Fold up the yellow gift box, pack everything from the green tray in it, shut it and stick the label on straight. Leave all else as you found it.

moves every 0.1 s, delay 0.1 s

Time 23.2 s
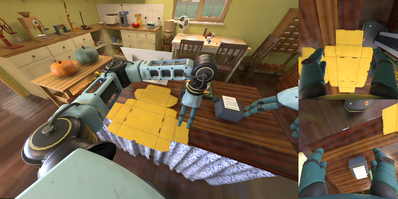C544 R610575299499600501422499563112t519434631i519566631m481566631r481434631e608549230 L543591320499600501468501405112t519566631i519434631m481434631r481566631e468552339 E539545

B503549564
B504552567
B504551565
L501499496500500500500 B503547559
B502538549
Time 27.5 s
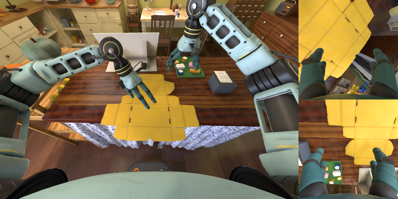C553 R542572354500600500400500500112t519434631i519566631m481566631r481434631e586546299 L496586316544587478560453435112t518567631i519434631m481434631r481566631e405551292 E499554

L541440502433442463500e479510483
L528435525422439464500e479510482
L510438549412438463500e480510481
L489450571404438463500e479510479
L472466581403441461500e483510481
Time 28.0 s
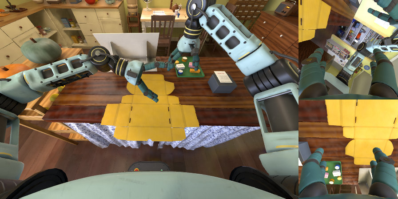C553 R542572354500600500400500500112t519434631i519566631m481566631r481434631e586546299 L514561320596523487526423558112t518567631i519434631m481434631r481566631e396553286 E499554

L462482579408446461500
L457497568416449461500
L454511554423451464500
L451526538429452468500
L448539520434454472500e496498495
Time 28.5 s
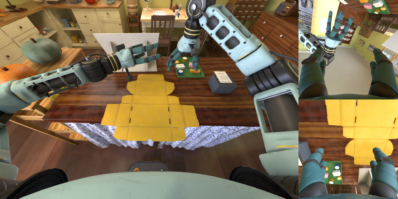C553 R542572354500600500400500500112t519434631i519566631m481566631r481434631e587546299 L499552353580500560448549570112t518567631i519434631m481434631r481566631e390555279 E499554

L449548503440456477500e495496495
L451551487445457482500
L454550475451460487500
L458546466456463491500
L463539461463467495500
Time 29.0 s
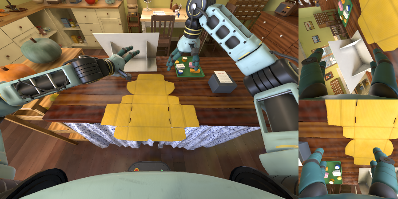C553 R542572354500600500400500500112t519434631i519566631m481566631r481434631e586546299 L476573356538547580461586468112t519567631i519434631m481434631r481566631e388554276 E499554

L468531461469472499500
L474523465475478501500
L480516471481483502500
L487510480487488502500
L493505488
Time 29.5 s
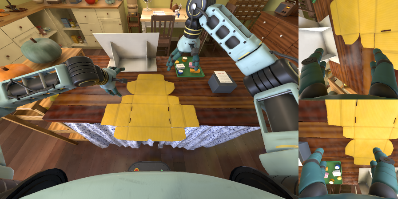C553 R542572354500600500400500500112t519434631i519566631m481566631r481434631e586546299 L462587341512578561486562423112t519567631i519434631m481434631r481566631e386553275 E499554

hold
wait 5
L500499499
hold
hold
hold
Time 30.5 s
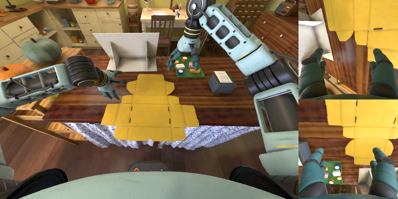C553 R542572354500600500400500500112t519434631i519566631m481566631r481434631e586546299 L459588338507582557490558419112t519567631i519434631m481434631r481566631e387553275 E499554

R498501498500499502500
R492504497499496506500
R483508494498491512500e503507499
R473511490498486518500e507508498
R463512486498483526500e511512495
R454510480497480533500e512516494
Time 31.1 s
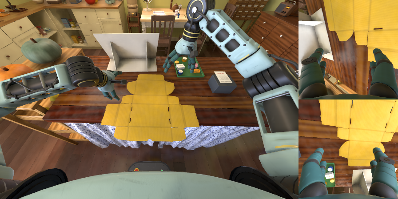C553 R538574353491600498401491493112t519434631i519566631m481566631r481434631e588549298 L459589338507582557490558419112t519567631i519434631m481434631r481566631e387553275 E499554

R447504475497480541500e515519492
R442494470497481548500e516524490
R442480468497485554500e519524487
R448465470497491559500e520528484
R458452477496499562500e522527481
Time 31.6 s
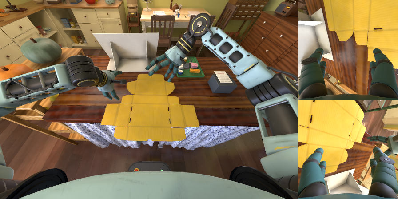C553 R512575342436575484432435467112t519434631i519566631m481566631r481434631e594556295 L459588338507582557490558419112t519567631i519434631m481434631r481566631e386553275 E499554

R472444489493509563500e523527478
R490443505489520560500e523527475
R507448525484531553500e523522474
R516455540481539541500e520513478
R518464548478542527500e516500485
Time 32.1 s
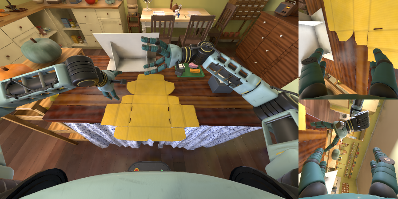C553 R499550340400496496505402479112t519434631i519566631m481566631r481434631e604567285 L459588338507582557490558419112t519567631i519434631m481434631r481566631e386553275 E499554

R519477548475542516500e513492490
R522494543471540507500
R527514534468539500500e511485493
R532531523467537494500e511486492
R535546509465534488500e509486493
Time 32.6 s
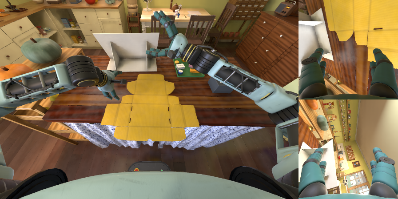C553 R509541361421484559524403506112t519434631i519566631m481566631r481434631e611563280 L459588338507582557490558419112t519567631i519434631m481434631r481566631e387553275 E499554

R537555495465530484500e510485492
R539561482465526480500e508485493
R540560471466522478500
R540557462467518476500
R539551456469515476500
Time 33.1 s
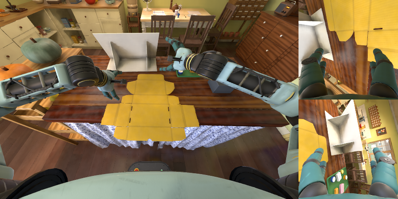C553 R526566360456535583514412545112t519434631i519566631m481566631r481434631e615557276 L459588338507582557490558419112t519567631i519434631m481434631r481566631e386553275 E499554

R537543455472512477500
R533534456476509479500
R529526461480507482500
R523518467484505485500
R517512476488503489500
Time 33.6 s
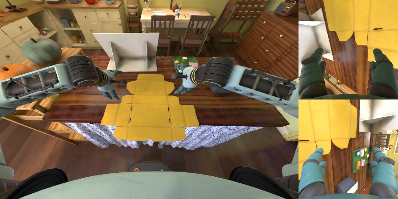C553 R542585342487574566499433575112t519434631i519566631m481566631r481434631e618554273 L459588338507582557490558419112t519567631i519434631m481434631r481566631e386553275 E499554

R510506485492502493500
R505503492
hold
hold
hold
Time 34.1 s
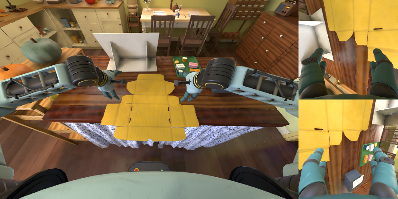C553 R547588335497582557496443582112t519434631i519566631m481566631r481434631e618553273 L459588338507582557490558419112t519567631i519434631m481434631r481566631e386553275 E499554

hold
hold
R500499498
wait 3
R494501490498493498500t500508500i500492500m500492500r500508500 L498501504501506499500t500491500i500509500m500508500r500492500
R488504481496486495500t500512500i500488500m500488500r500512500 L497504509503513497500t500488500i500512500m500512500r500488500
R481510469493477492500t500511500i500488500m500488500r500512500 L496507514505518495500t500489500i500512500m500511500r500489500
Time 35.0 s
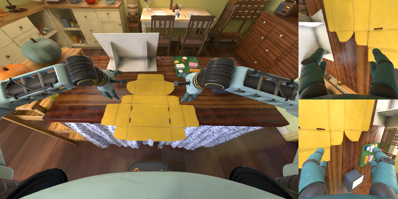C553 R546589333495583556491444582108t519438631i519562631m481562631r481437631e618553273 L459589339510581557487558420108t519562632i519438631m481437632r481563632e386553275 E499554

R475517461490470490500t500511500i500489500m500489500r500511500e496500506 L495511516506522494500t500490499i500511499m500511499r500489499
R472521456488465488500t500503501i500495501m500495501r500505501e494500510 L494515521507527493500t500499500i500503500m500502500r500498500
R470523454487463488500t500514501i500479501m500479501r500521501 L494519525508532492500t500493500i500511501m500511501r500489501
R470524453487462488500t500502500i500496500m500496500r500504500 L493521528509534491500t500498500i500503500m500503500r500498500
R469524453487462488500t500515499i500478499m500478499r500522499 L492522530510535491500t500491501i500512501m500512501r500488501
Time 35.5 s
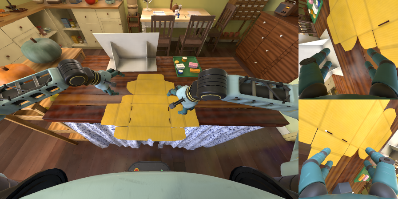C553 R534597316487592538445461574074t519454632i519544633m481544633r481456633e616553276 L458595348539575554464566434083t519550631i519451632m481451632r481549632e381555266 E499554

R469524453487462488500t500497499i500506499m500506499r500494499 L491522531511534490500t500499500i500499499m500500499r500500499
R469524452487462487500t500496499i500507499m500507499r500493499 L492522532511534490500t500494500i500508500m500507500r500493500
R469524452487462487500 L493522532511534490500t500502499i500495499m500496499r500504499
R469526453487463488500e455511532 L496523531511534490500
R472532456488466489500e453513528 L504529526510531491500
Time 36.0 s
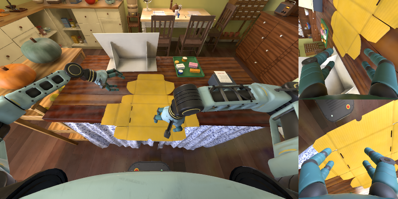C553 R521608295492599513407488535078t519452631i519547632m481547632r481453632e603557289 L456605361573560533448580469073t519545631i519456631m481455631r481545632e385564271 E499554

R476539460490470491500 L512534520508525493500i500497500
R485542472494480494500 L513527511505515496500r500501500
R493541484 L508513504503507499500
R499535493
R501528496 L504500498
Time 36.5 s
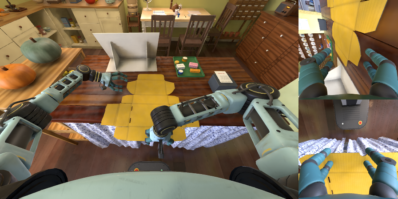C553 R513625282501600500400501503080t519452631i519548631m481548631r481452631e587565297 L459615368585551515450586491080t519548631i519452631m481452631r481548631e401574284 E499554

R501517498 L519499500e506498506
L536500503e512499510
R501502500 L549499505
R501499500 L550499504501500500500
R501489500 L536495499505502500500
